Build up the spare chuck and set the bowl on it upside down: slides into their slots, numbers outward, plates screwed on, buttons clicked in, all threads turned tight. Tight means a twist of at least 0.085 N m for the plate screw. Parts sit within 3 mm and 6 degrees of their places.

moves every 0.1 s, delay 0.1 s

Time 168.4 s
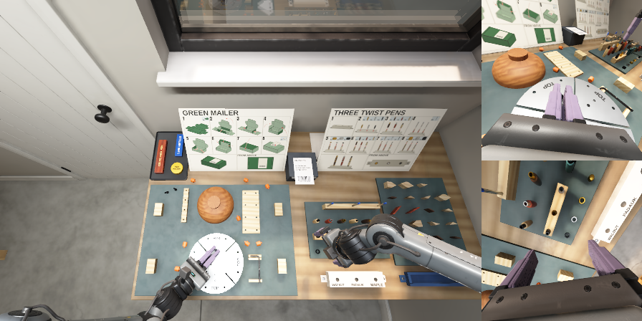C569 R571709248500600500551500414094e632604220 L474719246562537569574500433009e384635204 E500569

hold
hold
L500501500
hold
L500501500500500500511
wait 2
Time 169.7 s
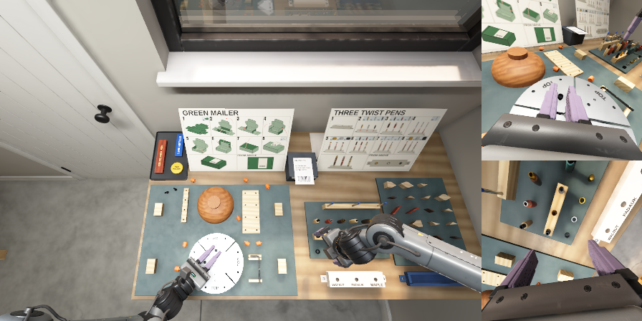C569 R571709248500600500551500414094e632604220 L475719246562537570575500434020e384635204 E500569

L500480500491496494500
L500481500483492488500
L500488501475486482500
L500497501469482478500
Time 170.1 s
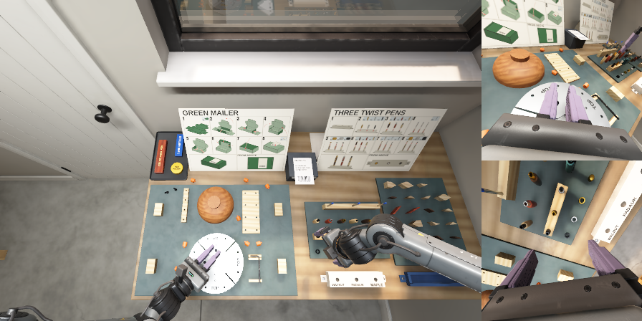C569 R571709249500600500551500414094e632604220 L474711246560542568579479443020e378630204 E500569

L501502500467479477500e495495499
L500502500467478478500
L500502500468476478500
L500503500468474479500
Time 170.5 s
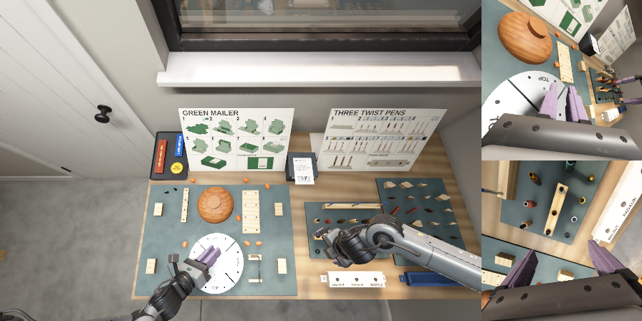C569 R571709249500600500551500414094e632604220 L475711247556555563575434491020e376628202 E500569

L501503500468473480500
L500502500469472480500
L499502500470470481500
L500502500471469482500
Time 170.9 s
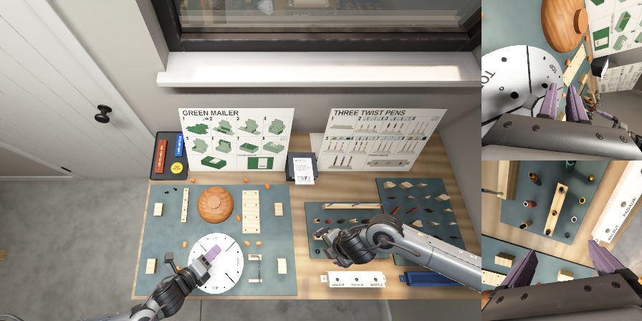C569 R571710248500600500551500414094e632604220 L475713247550567556543425551020e375628200 E500569

L500502500472468483500
L500502499472467484500
L500503499473465485500e503503497
L500502500474464486500
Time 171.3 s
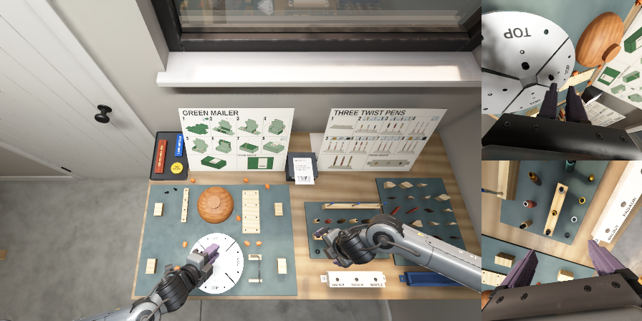C569 R571709248500600500551500414094e632604220 L474714246542577547490452587020e377629198 E500569

L500502500475463487500
L499502499476462488500
L500502500477461489500
L499502500478460490500
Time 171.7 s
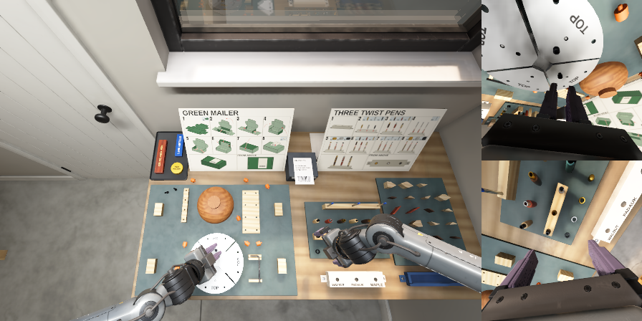C569 R571709248500600500551500414094e632604220 L474715246533586538436491576020e380631194 E500569

L500501500479460491500
L500501499480459492500
L500501499481458493500
L500502499482457495500
